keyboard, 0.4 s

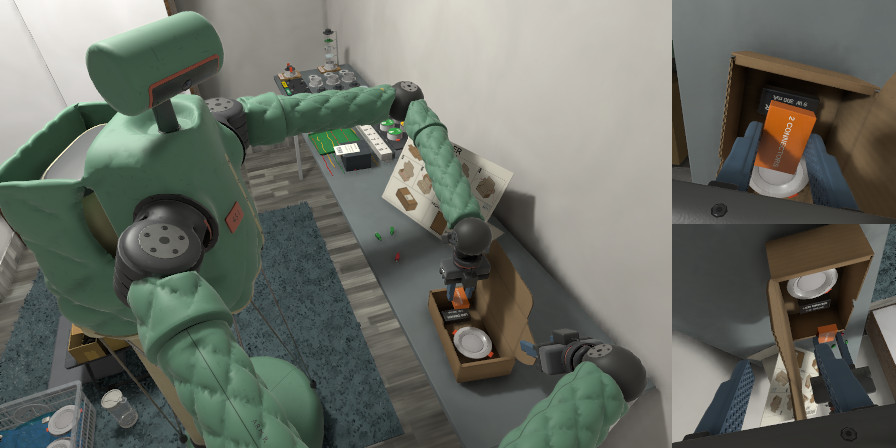R 385 781 497, -10 69 71, -99 0 -14, 56. L 278 877 715, 0 100 0, 99 0 14, 39. Base. Camera 989, -4 65 76, 100 5 0

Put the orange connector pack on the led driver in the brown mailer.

L> d2 f16 s1 x2
